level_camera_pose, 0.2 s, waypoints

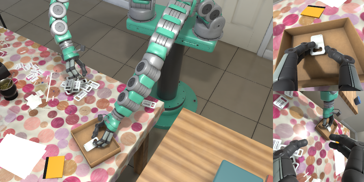R -254 934 890, 41 68 -61, -23 -57 -79, 52, tips 0 -36 132, 12 34 133, -12 34 133. L -181 1094 650, -63 66 -41, -42 16 89, 29, tips 0 24 145, 12 -16 144, -12 -27 147. Camera 1879, 0 76 65, 100 0 0
R436734472541568439477443421052t500500500i500500500m500500500 L455774413437566459458516589029t500500500i500500500m500500500

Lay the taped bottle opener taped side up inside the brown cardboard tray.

R437734473541568439477443421053i500501500 L455773413438566458458517589032t500501500i500497500m500498500
